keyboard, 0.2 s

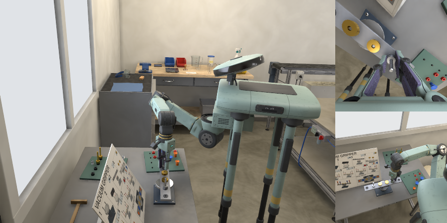R 13 741 1197, -1 100 -1, -67 0 74, 20. Base. Camera 860, 1 36 93, 100 -4 0

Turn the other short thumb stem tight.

> e23 x20
